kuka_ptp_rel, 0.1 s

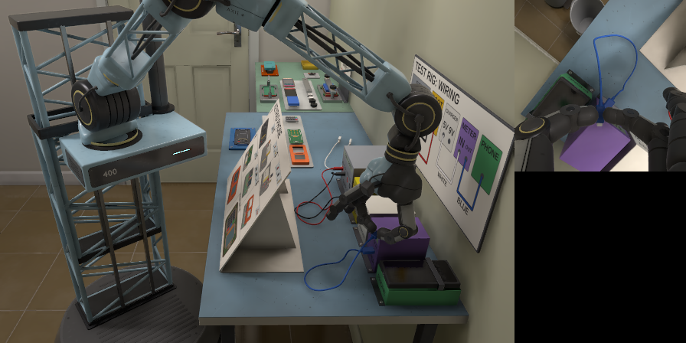R joints -9 45 27 83 -26 64 -138, 733 310 120, -5 -12 -99, -100 -3 6, 5, tips 0 -15 158, 30 100 174, 0 14 161, -30 100 174. Torso joints 492. Base. Camera 1170 -339 683, -70 53 -49, 60 80 1

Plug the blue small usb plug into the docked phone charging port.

PTP_REL {A1 -0.25, A2 0.45, A3 0.23, A4 -0.49, A5 -0.28, A6 0.45, A7 -0.85}
GRIP(0.0)
